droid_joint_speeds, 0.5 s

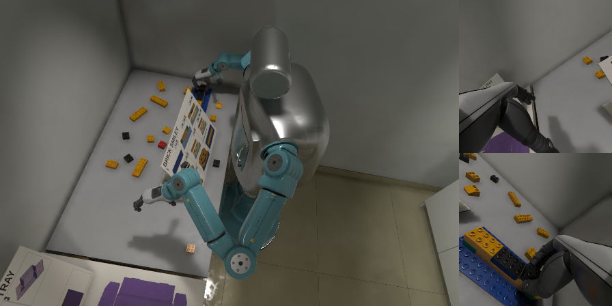R joints -47 33 40 119 46 -46 8, 246 -517 63, 0 1 -100, 95 -31 0, 30, tips 15 21 124, 20 66 126, 4 67 125. L joints 50 52 -42 130 41 -93 55, 464 233 243, -1 0 -100, -100 0 1, 96, tips 15 12 123, 21 -106 124, 4 -106 125. Torso joints 314. Base. Camera 368 666 1232, -16 -53 -83, -99 12 11

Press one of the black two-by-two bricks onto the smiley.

[0.10, 0.24, -0.01, -0.06, 0.15, -0.06, -0.03, 0.45, 0.002, -0.017, 0.000, 0.000, 0.027, 0.000, 0.000, 0.025, 0.000, 0.00, 0.00, 0.00, 0.00, 0.00, 0.00, 0.00, 0.00, 0.000, 0.000, 0.000, 0.000, 0.000, 0.000, 0.000, 0.000, 0.000, 0.000, 0.000, 0.000, 0.000]
